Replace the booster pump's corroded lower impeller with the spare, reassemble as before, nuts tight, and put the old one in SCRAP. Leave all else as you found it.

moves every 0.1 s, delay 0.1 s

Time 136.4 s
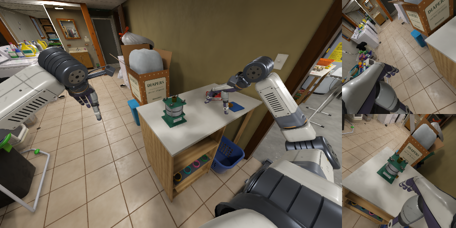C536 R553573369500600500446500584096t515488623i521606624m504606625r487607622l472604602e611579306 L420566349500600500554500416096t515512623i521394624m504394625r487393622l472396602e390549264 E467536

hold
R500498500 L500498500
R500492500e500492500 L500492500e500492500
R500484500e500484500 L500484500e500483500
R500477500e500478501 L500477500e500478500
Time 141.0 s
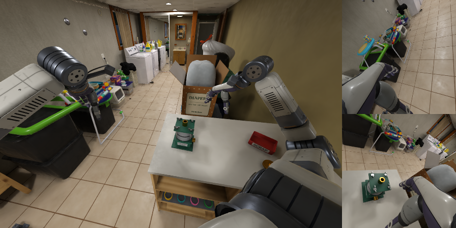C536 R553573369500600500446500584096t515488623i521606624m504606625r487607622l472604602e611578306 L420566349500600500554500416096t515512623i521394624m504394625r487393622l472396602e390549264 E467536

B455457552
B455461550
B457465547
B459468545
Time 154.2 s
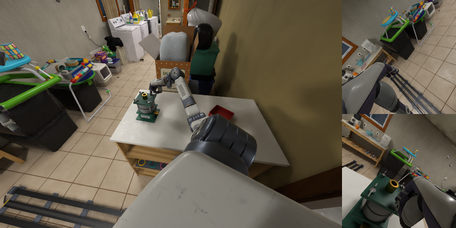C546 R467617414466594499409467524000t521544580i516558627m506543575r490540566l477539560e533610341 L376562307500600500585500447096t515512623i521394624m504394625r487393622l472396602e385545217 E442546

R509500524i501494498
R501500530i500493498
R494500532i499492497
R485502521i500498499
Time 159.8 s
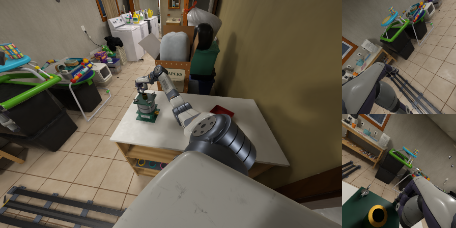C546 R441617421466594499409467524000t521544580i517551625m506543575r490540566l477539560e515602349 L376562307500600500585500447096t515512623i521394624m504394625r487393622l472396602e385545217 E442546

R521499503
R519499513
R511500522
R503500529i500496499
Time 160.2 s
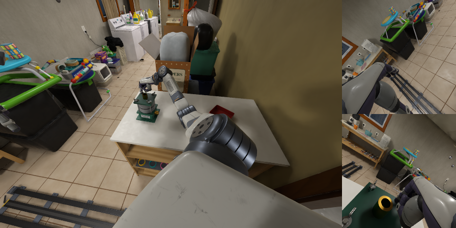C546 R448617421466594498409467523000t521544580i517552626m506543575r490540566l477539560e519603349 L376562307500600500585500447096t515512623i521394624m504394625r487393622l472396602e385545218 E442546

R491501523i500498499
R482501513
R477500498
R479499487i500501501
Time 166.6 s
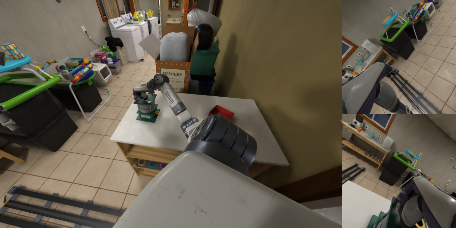C546 R444617400466594499409467523000t521544580i517550625m506543575r490540566l477539560e525615338 L376562307500600500585500447096t515512623i521394624m504394625r487393622l472396602e385545218 E442546

R491501525i500499500
R481501515
R477500499i500501500
R479499487i499503501
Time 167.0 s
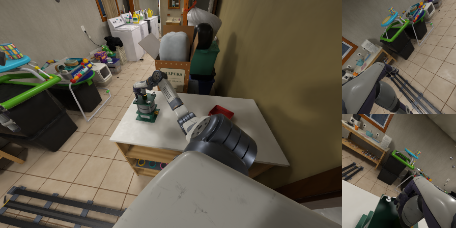C546 R439618407466594499409467524000t521545580i518546624m506543575r490540566l477539560e520611341 L376562307500600500585500447096t515512623i521394624m504394625r487393622l472396602e384545217 E442546

R489499479i499502501
R499500477
R509500481i499502500
R517500487
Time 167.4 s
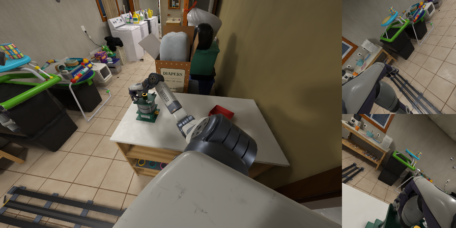C546 R436617399466594499409467524000t521545580i517549625m506543575r490540566l477539560e520613339 L376562307500600500585500447096t515512623i521394624m504394625r487393622l472396602e385545217 E442546

R521500498
R520499509
R513499519i501495499
R507499528i501495498
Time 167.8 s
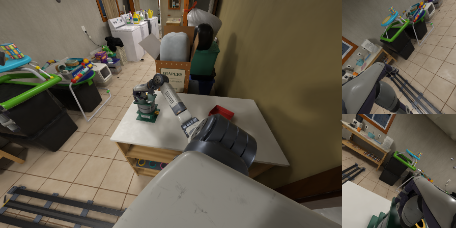C546 R443617399466594498408467523000t521545580i517552625m506543575r490540566l477539560e525615338 L376562307500600500585500447096t515512623i521394624m504394625r487393622l472396602e385545218 E442546

R496500528i500498499
R484502519i499501500
R478501503i499504502
R478499490i499503501
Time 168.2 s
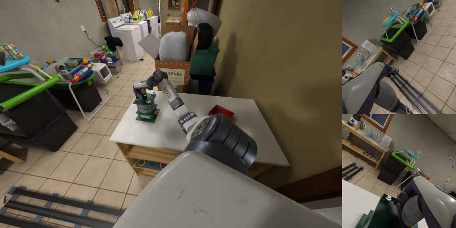C546 R440617407466594499409467524000t521545580i518545623m506543575r490540566l477539560e521610341 L376562307500600500585500447096t515512623i521394624m504394625r487393622l472396602e384545217 E442546

R485499480i500501500
R495499477i500499500
R507499479i500498500e509512488
R516500486i500500501e513510489
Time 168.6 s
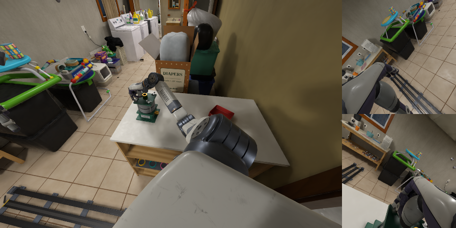C546 R436617400466594499409467524000t521545580i517547624m506543575r490540566l477539560e520613340 L376562307500600500585500447096t515512623i521394624m504394625r487393622l472396602e385545218 E442546

R520501496i500501500e514505495
R520500506e512500501
R514499514e505495506
R507500517
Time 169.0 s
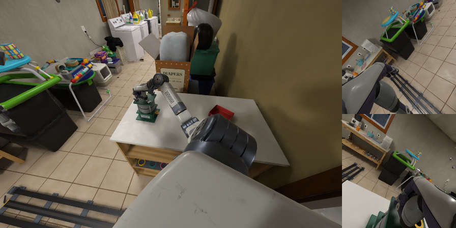C546 R443617399466594499409467524000t521544580i518545624m506543575r490540566l477539560e525615337 L376562307500600500585500447096t515512623i521394624m504394625r487393622l472396602e384545218 E442546

R500500516
R496500511
R497500506
hold
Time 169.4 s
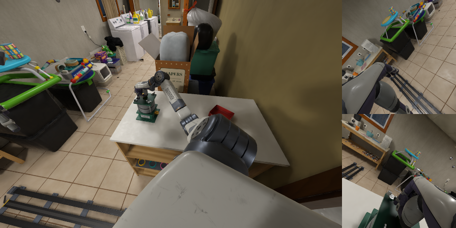C546 R444617405466594499409467524000t521544580i518545624m506543575r490540566l477539560e524612340 L376562307500600500585500447096t515512623i521394624m504394625r487393622l472396602e385545217 E442546

hold
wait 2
R499500499
hold
hold
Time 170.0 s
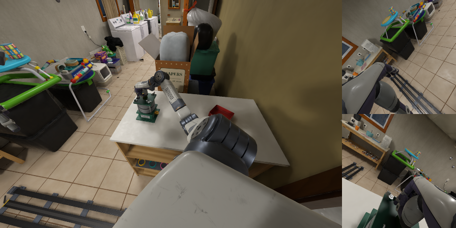C546 R443617405466594499409467524000t521544580i518545624m506543575r490540566l477539560e523612341 L376562307500600500585500447096t515512623i521394624m504394625r487393622l472396602e385545217 E442546

hold
R502497495
R504493491
R505487493
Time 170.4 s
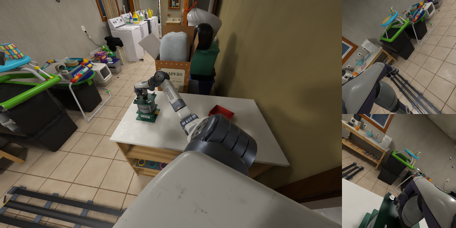C546 R444616404466594499409467524000t521544580i518545624m506543575r490540566l477539560e524612340 L376562307500600500585500447096t515512623i521394624m504394625r487393622l472396602e385545217 E442546

R507484497
R515487499
R523495499
R528499499
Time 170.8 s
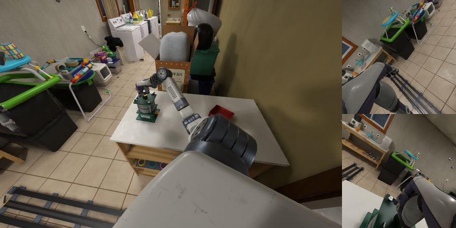C546 R449611402466594499409467524000t521544580i518545624m506543575r490540566l477539560e527612341 L376562307500600500585500447096t515512623i521394624m504394625r487393622l472396602e385545217 E442546

R529501498
R522506498
R513513499
R505517500
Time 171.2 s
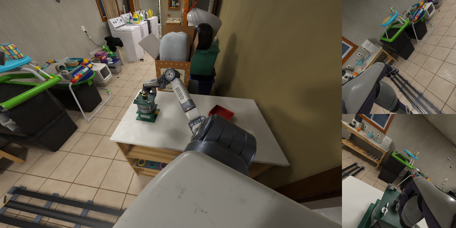C546 R459612402466594499409467524000t521544580i518545624m506543575r490540566l477539560e534613338 L376562307500600500585500447096t515512623i521394624m504394625r487393622l472396602e384545217 E442546

R500517499
R493511493
R489504485
R494499480
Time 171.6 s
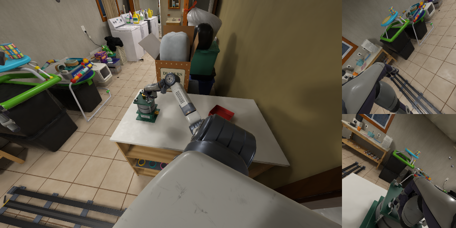C546 R458618399466594499409467524000t521544580i518545624m506543575r490540566l477539560e535616335 L376562307500600500585500447096t515512623i521394624m504394625r487393622l472396602e385545217 E442546

R502499477e505510486
R512500482
R520499491
R521499504
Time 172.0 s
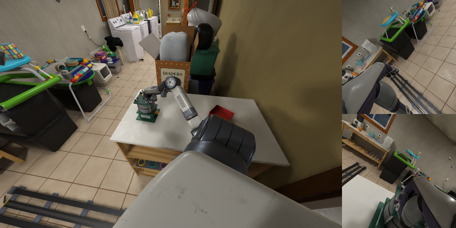C546 R461618392466594499409467524000t521544580i518547624m506543575r490540566l477539560e537619330 L376562307500600500585500447096t515512623i521394624m504394625r487393622l472396602e385545217 E442546

R518500514i499502501
R509500522
R499500524i499503501
R488500519
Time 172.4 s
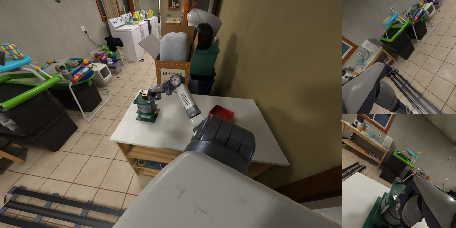C546 R466617398466594499409467524000t521544580i517546624m506543575r490540566l477539560e540618332 L376562307500600500585500447096t515512623i521394624m504394625r487393622l472396602e384545218 E442546

R480500510
R478500498i499505502
R481499487
R490499479i499504501
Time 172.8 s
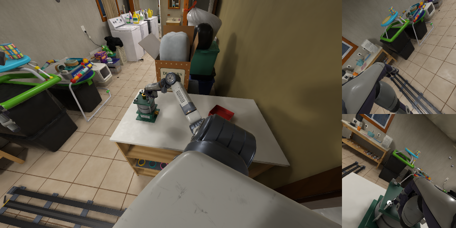C546 R459618400466594499409467524000t521544580i517547624m506543575r490540566l477539560e535615335 L376562307500600500585500447096t515512623i521394624m504394625r487393622l472396602e385545217 E442546

R500500476i499504501
R511500481
R518500489i499503501
R521500501
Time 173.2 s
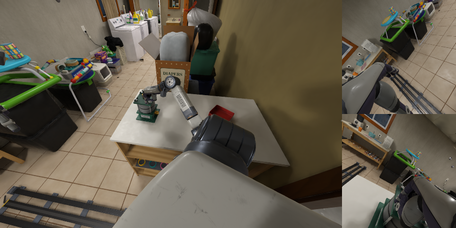C546 R460617392466594499409467524000t521544580i517550625m506543575r490540566l477539560e538619331 L376562307500600500585500447096t515512623i521394624m504394625r487393622l472396602e385545217 E442546

R520500511i500499500
R512499520i500499499e498493509
R503500527i500498499
R491501524i499502501
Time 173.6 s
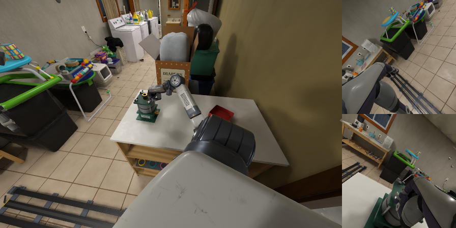C546 R466617397466594499409467524000t521544580i517548624m506543575r490540566l477539560e540618332 L376562307500600500585500447096t515512623i521394624m504394625r487393622l472396602e385545218 E442546

R482501516i499506502
R478500502i499504502
R479499489i500501500
R487499480i499502501
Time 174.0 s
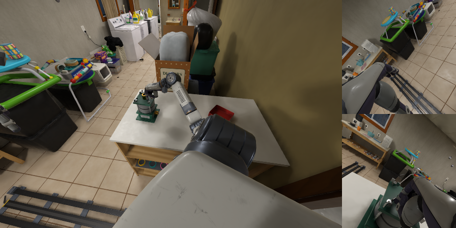C546 R459618400466594499409467524000t521544580i517549625m506543575r490540566l477539560e535615335 L376562307500600500585500447096t515512623i521394624m504394625r487393622l472396602e384545217 E442546

R497499477i499502501
R509500480i499502501
R518500487i500497499
R521500498i501495498
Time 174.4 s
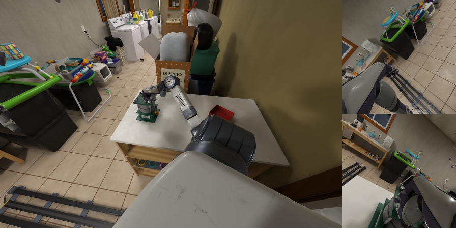C546 R460617392466594499409467524000t521544580i517552626m506543575r490540566l477539560e537618331 L376562307500600500585500447096t515512623i521394624m504394625r487393622l472396602e385545217 E442546

R520500509i501497499
R513500518i500498500
R503500523i500498500
R492500521i499500500
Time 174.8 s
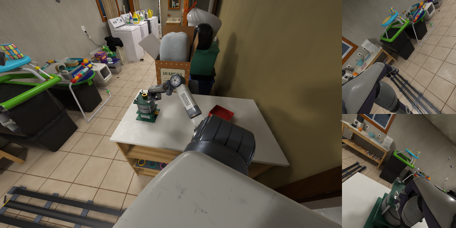C546 R466617397466594499409467524000t521544580i517547624m506543575r490540566l477539560e541618331 L376562307500600500585500447096t515512623i521394624m504394625r487393622l472396602e384545218 E442546

R484499516i500503501
R479500504
R479500493i499505502
R485500483
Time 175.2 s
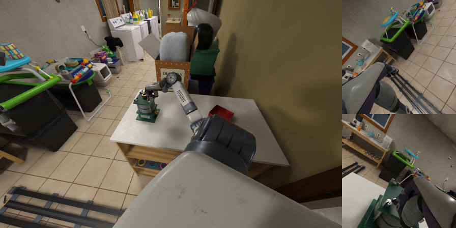C546 R460617401466594499409467524000t521544580i518545624m506543575r490540566l477539560e536615336 L376562307500600500585500447096t515512623i521394624m504394625r487393622l472396602e384545217 E442546

R493500477i499505501e500511488
R505500477i499504501
R515500483i499503501
R521499495i500501501
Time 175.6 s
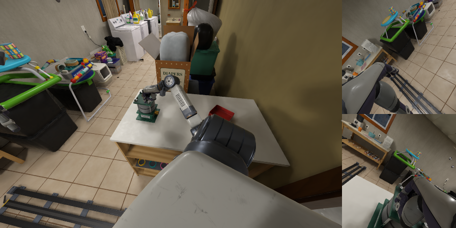C546 R459617393466594499409467524000t521544580i516554626m506543575r490540566l477539560e537618332 L376562307500600500585500447096t515512623i521394624m504394625r487393622l472396602e385545217 E442546

R522500506
R516500517i500497499
R508500523i500495499
R498500528i500495498
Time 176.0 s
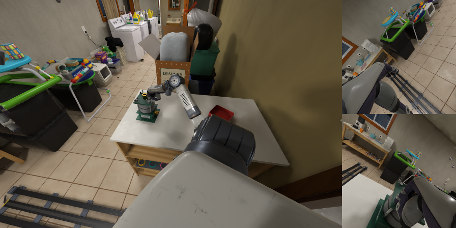C546 R466616396466594499409467524000t521544580i517550625m506543575r490540566l477539560e541618332 L376562307500600500585500447096t515512623i521394624m504394625r487393622l472396602e385545218 E442546

R487502521
R481501508i500499500
R479498495
R484498486
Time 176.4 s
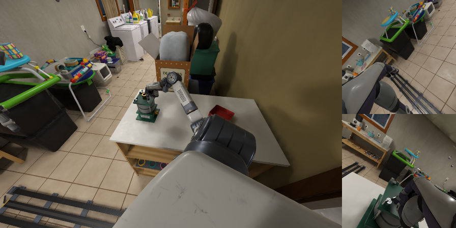C546 R460617401466594498409467524000t521544580i517548624m506543575r490540566l477539560e537614336 L376562307500600500585500447096t515512623i521394624m504394625r487393622l472396602e385545217 E442546

R492499483
R499501486
R503501490
R503500494
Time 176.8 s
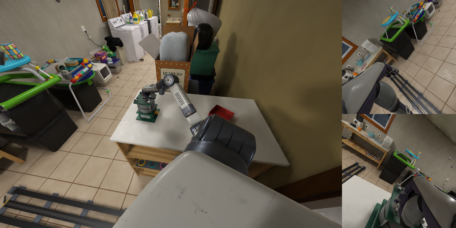C546 R457616395466594499409467524000t521544580i517548624m506543575r490540566l477539560e536617334 L376562307500600500585500447096t515512623i521394624m504394625r487393622l472396602e385545217 E442546

hold
hold
hold
R498498506
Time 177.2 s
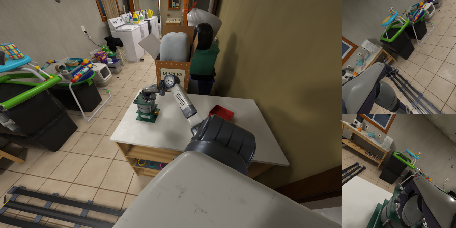C546 R458616394466594499409467524000t521544580i517548624m506543575r490540566l477539560e537617333 L376562307500600500585500447096t515512623i521394624m504394625r487393622l472396602e385545218 E442546

R497493510
R498486509
R501482507
R505483513
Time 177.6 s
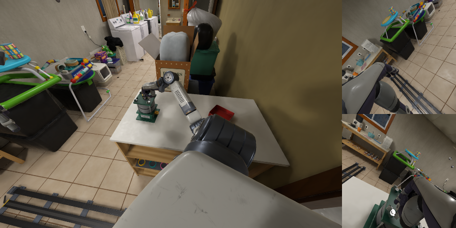C546 R457612397466594499409467524000t521544580i517548624m506543575r490540566l477539560e536615336 L376562307500600500585500447096t515512623i521394624m504394625r487393622l472396602e385545217 E442546

R509485523
R512485532e494481519
R514485536e493478521
R513486533
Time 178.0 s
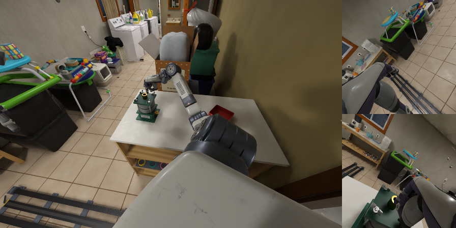C546 R461606408466594499409467524000t521544580i517548624m506543575r490540566l477539560e534609342 L376562307500600500585500447096t515512623i521394624m504394625r487393622l472396602e384545217 E442546

R511489527
R507493515
R502497505
hold
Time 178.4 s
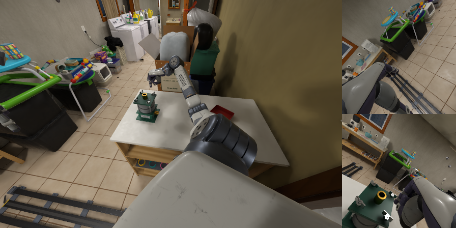C546 R465602417466594499409467524000t521544580i517548624m506543575r490540566l477539560e533601349 L376562307500600500585500447096t515512623i521394624m504394625r487393622l472396602e384545217 E442546

hold
R500500500i500501500
Rt500500508i499509503m500500504
Rt498491529i500528505m499505522
Rt496467542i503544502m499529543l501500500
